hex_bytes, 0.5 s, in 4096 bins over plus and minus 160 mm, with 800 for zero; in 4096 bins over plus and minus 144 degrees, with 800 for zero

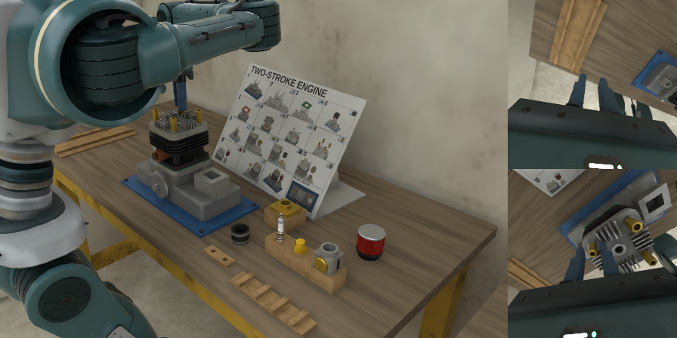R -182 392 1101, 0 100 0, 37 0 -93, 26. L -483 357 1319, 1 100 0, 83 -1 -56, 22. Base. Camera 619, 0 46 89, 100 0 0

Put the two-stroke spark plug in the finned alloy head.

80981171A8008007F9CF3800800800800800800CD9800800800
